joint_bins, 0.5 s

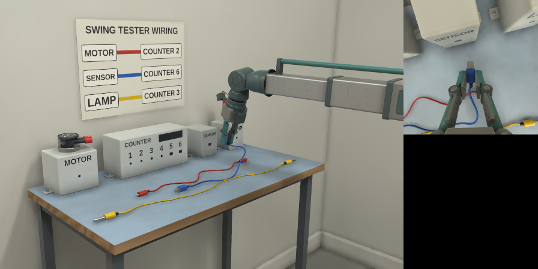R joints -8 92 134 176 -6 -73 19, 889 88 75, 34 -6 -94, -19 -98 0, 15. Torso joints 571. Base. Camera -83 1112 426, 71 -66 -23, -68 -73 0

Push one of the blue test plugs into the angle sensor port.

130 124 136 135 138 133 96 1 128 128 128 128
